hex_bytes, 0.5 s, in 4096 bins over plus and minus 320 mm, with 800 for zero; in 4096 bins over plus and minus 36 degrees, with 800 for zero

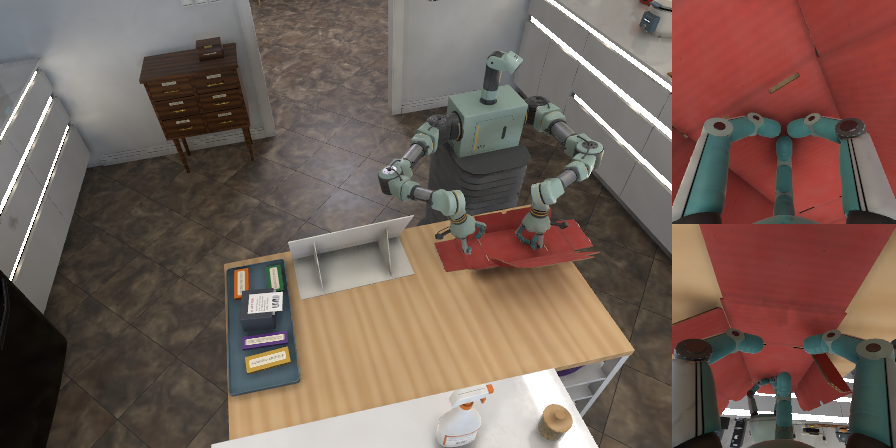R 391 1318 1138, 38 92 5, 22 -14 96, 49, tips 0 -33 134, 28 16 134, -28 17 134. L 626 1367 1156, 1 100 -10, 15 -10 -98, 10, tips 0 13 132, 12 -6 133, -11 -6 133. Base. Camera 1370, -6 72 69, 100 8 0

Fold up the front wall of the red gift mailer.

7935EE86D8BC6A1755A5880080080080A8048008008008008018047FF7B5807806C9A8008008007F47FC7FB800800800800800800
